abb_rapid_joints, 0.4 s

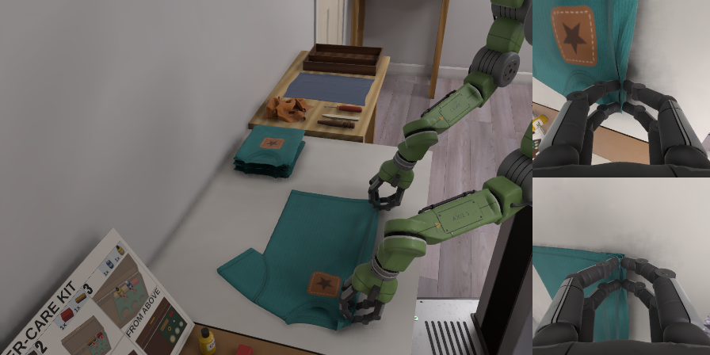R joints -39 -54 58 73 141 77 38, 318 -92 27, 33 -8 -94, -91 24 -34, 0, tips 18 -9 145, 18 7 144, -18 8 144, -18 -8 145. L joints 26 -22 27 82 39 -86 -18, 427 307 28, 33 -8 -94, -91 24 -34, 0, tips 19 8 144, 18 -8 144, -18 -8 144, -18 9 144. Torso joints 826. Base. Camera 538 1052 916, 8 -82 -57, -100 -6 -5
T_ROB_R: MoveAbsJ [-39.3,-54.3,58.2,72.8,140.6,77.4,38.1], vmax, fine, tool0;
T_ROB_R: g_MoveTo 0.3;
T_ROB_R: Set_thumb [18.0,-9.1,144.8];
T_ROB_R: Set_index [18.4,7.2,143.9];
T_ROB_R: Set_middle [-18.4,7.7,144.2];
T_ROB_R: Set_ring [-18.4,-7.6,144.6];
T_ROB_L: MoveAbsJ [26.4,-21.7,27.2,82.2,38.6,-86.3,-18.0], vmax, fine, tool0;
T_ROB_L: g_MoveTo 0.0;
T_ROB_L: Set_thumb [18.8,7.8,144.4];
T_ROB_L: Set_index [18.4,-8.1,144.5];
T_ROB_L: Set_middle [-18.4,-7.8,144.3];
T_ROB_L: Set_ring [-18.4,8.5,144.3];
Set_torso [826.1];
Set_base [0.0,0.0,0.0];

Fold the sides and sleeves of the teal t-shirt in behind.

T_ROB_R: MoveAbsJ [-39.7,-54.4,58.0,73.0,140.6,77.2,38.5], vmax, fine, tool0;
T_ROB_R: g_MoveTo 0.0;
T_ROB_R: Set_thumb [18.0,-6.1,142.8];
T_ROB_R: Set_index [18.4,2.2,141.9];
T_ROB_R: Set_middle [-18.4,2.7,141.2];
T_ROB_R: Set_ring [-18.4,-2.6,141.6];
T_ROB_L: MoveAbsJ [26.7,-21.8,27.2,82.3,38.6,-86.3,-18.3], vmax, fine, tool0;
T_ROB_L: Set_thumb [18.8,6.8,143.4];
T_ROB_L: Set_index [18.4,-2.1,141.5];
T_ROB_L: Set_middle [-18.4,-2.8,141.3];
T_ROB_L: Set_ring [-18.4,2.5,141.3];
